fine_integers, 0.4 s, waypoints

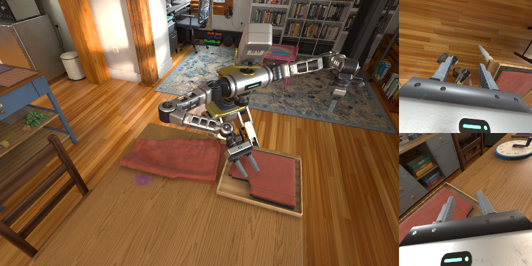R 518 -326 132, 91 0 -42, 0 -100 0, 51. L 435 230 229, 0 0 -100, 62 -79 0, 60. Base. Camera 914 -788 840, -66 37 -66, 48 87 0
51833,-32564,13212,-26466,-51,-16894,5051,43498,22983,22880,-29677,-10251,-20,6017,0,0,0

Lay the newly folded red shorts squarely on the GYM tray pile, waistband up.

51787,-32645,13212,-26494,-22,-16879,5051,43570,22933,22891,-29672,-10249,-24,6017,45,-2,-1189
